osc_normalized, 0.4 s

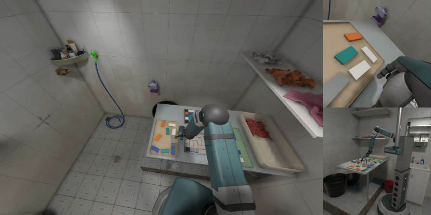R 490 300 918, -4 0 -100, 85 53 -4, 55, tips 15 -1 125, 15 95 126, 6 44 74. Base. Camera 8 213 1790, 58 34 -74, 50 -86 0

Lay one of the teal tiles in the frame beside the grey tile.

[-0.006, 0.534, -0.056, 0.159, 0.032, -0.007, -0.14, 0.000, 0.000, 0.000, 0.000, 0.000, 0.000, 0.000, 0.000, 0.000, 0.000, 0.000, 0.000]
